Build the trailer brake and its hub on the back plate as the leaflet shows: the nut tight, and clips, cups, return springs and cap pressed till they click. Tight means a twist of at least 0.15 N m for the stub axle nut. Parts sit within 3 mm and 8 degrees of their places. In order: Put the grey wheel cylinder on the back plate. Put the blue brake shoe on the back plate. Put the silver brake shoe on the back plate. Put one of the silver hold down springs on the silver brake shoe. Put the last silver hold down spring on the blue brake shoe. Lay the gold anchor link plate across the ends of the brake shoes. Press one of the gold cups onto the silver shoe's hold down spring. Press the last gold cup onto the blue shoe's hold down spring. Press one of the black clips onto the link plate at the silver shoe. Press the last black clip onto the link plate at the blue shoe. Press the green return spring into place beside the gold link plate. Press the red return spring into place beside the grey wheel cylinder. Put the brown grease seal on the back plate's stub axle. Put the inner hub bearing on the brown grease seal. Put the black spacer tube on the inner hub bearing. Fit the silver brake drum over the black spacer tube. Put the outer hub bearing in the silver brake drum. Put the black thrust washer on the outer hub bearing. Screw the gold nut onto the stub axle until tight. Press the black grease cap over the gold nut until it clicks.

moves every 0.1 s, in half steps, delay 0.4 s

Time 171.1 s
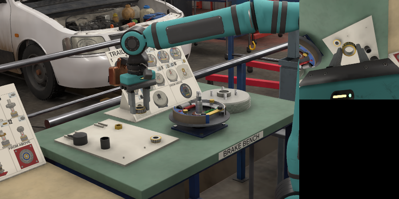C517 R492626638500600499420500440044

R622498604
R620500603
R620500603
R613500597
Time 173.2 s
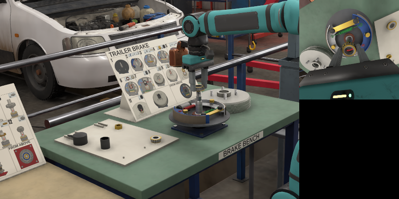C517 R540627680500600500420500440044

R501552498
R503552500
R503546500
R503542500
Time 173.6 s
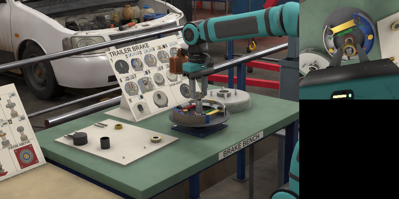C517 R540635680500600500420500440044

R501534498
R501528498
R501520498
R501512498
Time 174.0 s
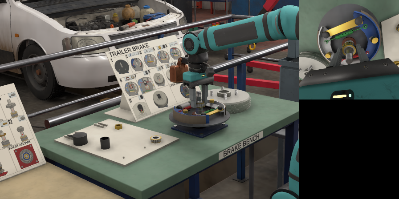C517 R540643680500600500420500440044

R501508498
R501506498
R501504498
hold
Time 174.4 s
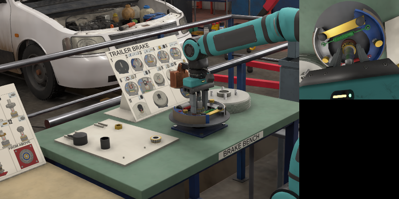C517 R540647680500600500420500440044

hold
R501500498500500500510
R501500498500500500507
hold
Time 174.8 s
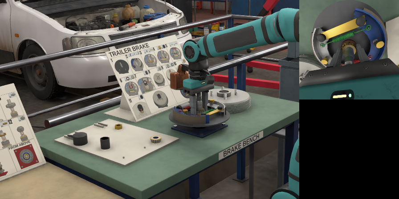C517 R540648680500600500420500440044

hold
R503490500
R503476500
R503452500
R501422498
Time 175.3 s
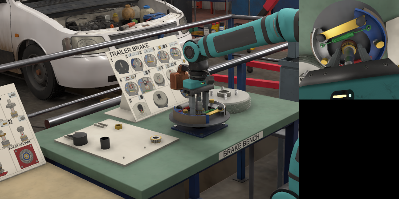C517 R540648680500600500420500440051

R501394498
R501372498
R488372493
R464386481
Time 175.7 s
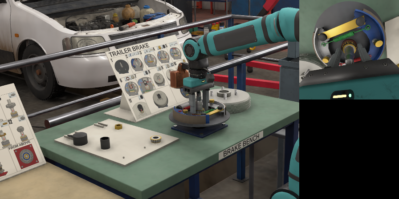C517 R540644680500600500420500440051

R434418465500498500497
R403452450
R382478441
R371490435
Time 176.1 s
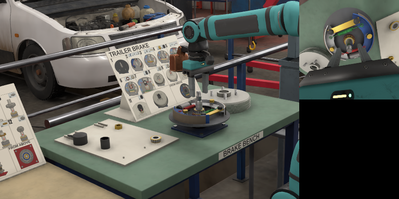C517 R540626680500600500420500440051

R368496432
R367498431
R367500431499502502497
R367500431
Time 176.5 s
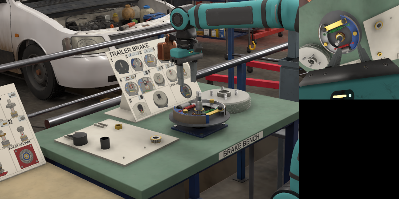C517 R525618673500600501421501439048

R365500433
R365500430
R365498431
R365500431
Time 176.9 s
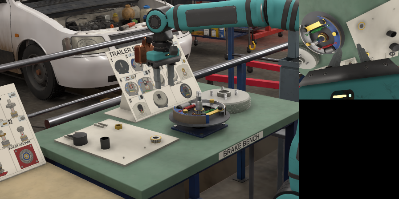C517 R504618663501600501420501440045

R366500432
R366500432
R378518439
R402548451
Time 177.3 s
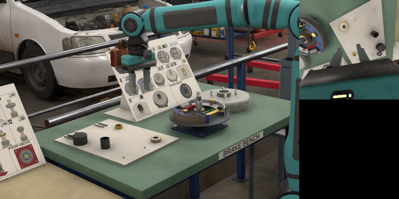C517 R483618652501600501420501440045

R434584465
R463614480
R484624491
R497616498
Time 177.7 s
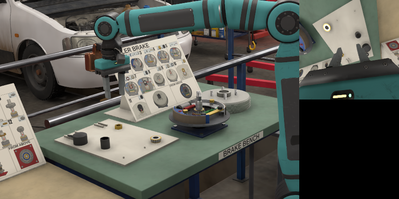C517 R465618643501600501420501440045

R502596501
R503572500
R503548500
R503526500
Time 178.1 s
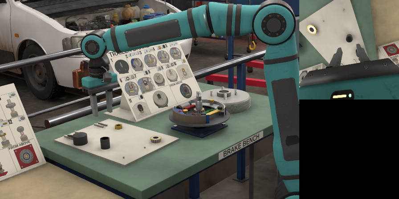C517 R456636639500600500420501440045

hold
hold
hold
hold
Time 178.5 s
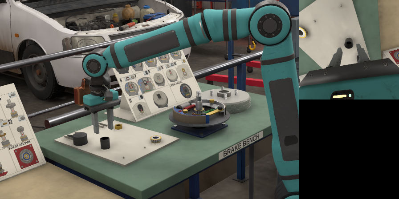C517 R456647639500600500420500440045

R502506501
R502516501
R503530500
R503538500
R503536500
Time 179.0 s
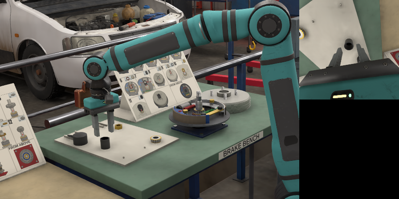C517 R456648639500600500420500440045

R503528500
R502516501
hold
hold
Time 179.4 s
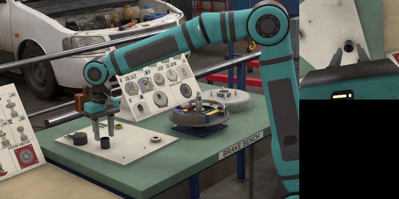C517 R456654639500600500420500440045

hold
R503498500500500500482
hold
hold
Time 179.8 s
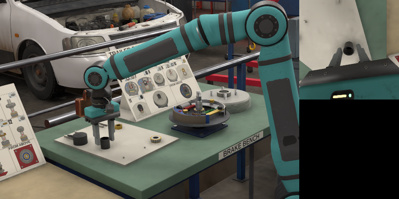C517 R456656639500600500420500440045

hold
R503488500
R503474500500500500493
R504446501500500500504
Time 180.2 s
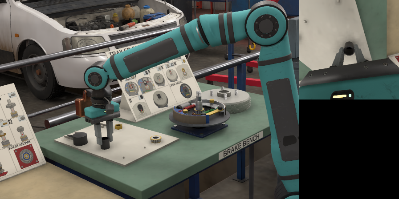C517 R456656639500600500420500440031

R508416503
R514388508
R528370513
R546364522
R568370533
